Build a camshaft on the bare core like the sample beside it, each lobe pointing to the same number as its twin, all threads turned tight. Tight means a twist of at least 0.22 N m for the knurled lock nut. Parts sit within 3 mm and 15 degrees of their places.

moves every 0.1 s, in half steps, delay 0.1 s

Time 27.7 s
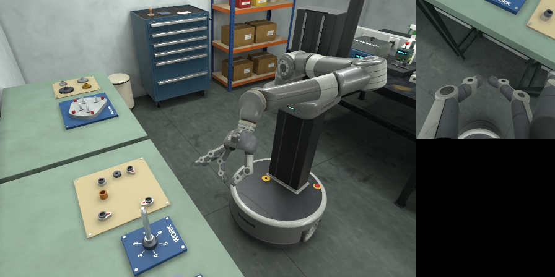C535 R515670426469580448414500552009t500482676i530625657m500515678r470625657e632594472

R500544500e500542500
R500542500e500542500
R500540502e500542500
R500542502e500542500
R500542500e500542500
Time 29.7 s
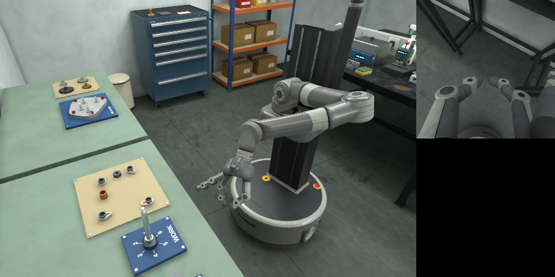C535 R516702429470580449414501552014t500480676i530625657m500518678r470625657e633625473

R518562560512504492500
R522566571518506490500
R520564575522506489500
R520562577522506487500e492510494
R520558579522508485500e488510492
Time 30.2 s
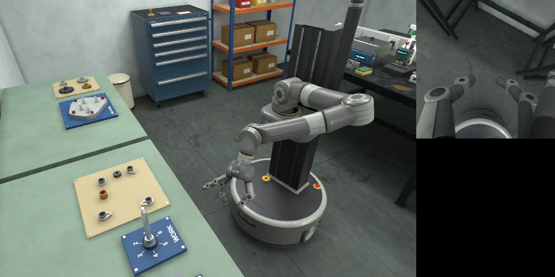C535 R522719449475590464417500556045t500465676i530625657m500533678r470625657e633628472

R522558581522508485500e486508492
R522556581520506485500e484510490
R524556583522506485500e480512490
R524554583522508485500e478510489
R522552583520508485500e472516487
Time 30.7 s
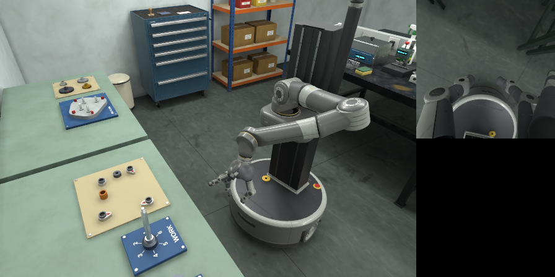C535 R529735472487598484421500562046t500464676i530625657m500533678r470625656e628631469

R524552583520506485500
R524552583522506485500
R526550583520508485500
R526550583520508483500
R526548585520506483500e462534483
